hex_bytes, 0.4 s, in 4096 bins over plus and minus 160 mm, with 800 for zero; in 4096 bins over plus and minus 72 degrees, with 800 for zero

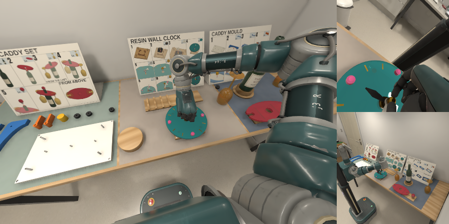R 84 425 299, -2 100 9, 24 9 -97, 2, tips 18 34 106, 19 58 108, 7 44 66, -10 42 59, -21 40 54. Base. Head -14 53. Camera 494, 0 80 60, 100 0 0

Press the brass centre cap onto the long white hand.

7FA80B82A800800800FFF800800800800800800800800800800800800800800800800800800800800
